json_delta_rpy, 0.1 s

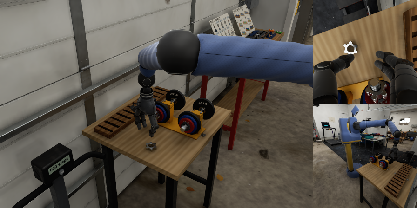R 387 -895 78, 1 -1 -100, -3 -100 1, 59, tips 0 -42 176, 15 40 178, -15 40 178. Base. Camera 985 -23 831, -52 -69 -50, -80 60 1

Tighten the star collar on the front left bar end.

{"arm": {"position": {"x": 3.0, "y": 14.8, "z": -4.6}}}
